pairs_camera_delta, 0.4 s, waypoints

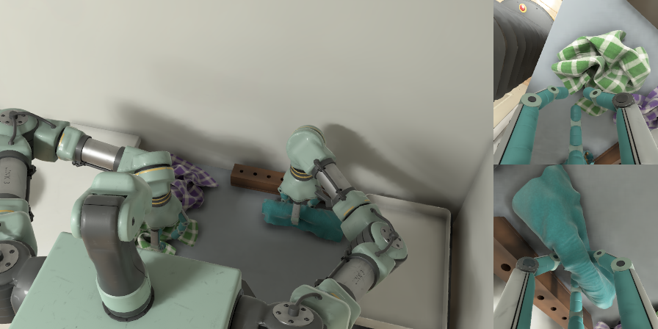R 126 114 1451, -1 65 76, -96 20 -19, 32, tips 0 -23 147, 20 12 147, -21 13 146. L -188 165 1354, 0 65 76, -73 -52 44, 27, tips 0 22 146, 19 -11 146, -19 -11 147. Camera 1205, 0 -65 -76

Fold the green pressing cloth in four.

R: position x=+0 y=+0 z=+0 grip=+7 thumb thumb_x=+0 thumb_y=-6 thumb_z=+0 index index_x=+4 index_y=+3 index_z=+0 middle middle_x=-4 middle_y=+2 middle_z=+0 | L: grip=+1 thumb thumb_x=+0 thumb_y=+0 thumb_z=+0 index index_x=+0 index_y=+0 index_z=+0 middle middle_x=+0 middle_y=+0 middle_z=-1
